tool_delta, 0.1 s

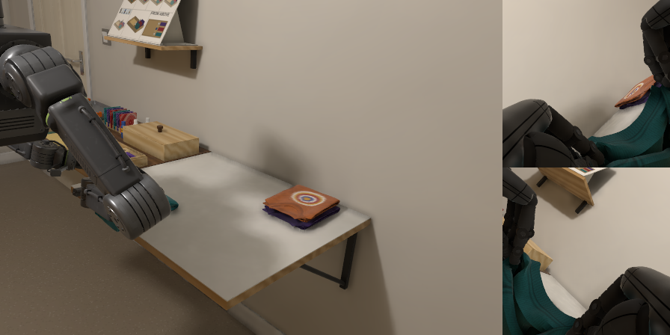R -306 508 1090, 15 78 60, 25 -62 74, 0, tips 10 45 101, 19 35 103, 0 46 109, -11 38 102, -23 40 92. L -393 509 1184, 60 78 16, -74 62 -28, 0, tips 12 -43 102, 20 -47 107, 2 -42 105, -11 -38 102, -23 -40 91. Base. Camera 1385, 2 35 94, 100 -7 0

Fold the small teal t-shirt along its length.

R507478505490498499500t504510495i497494497m504486493l500500500 L507521504510498501500t506470478i495530484m502511493r500500500l500500500 B500500500
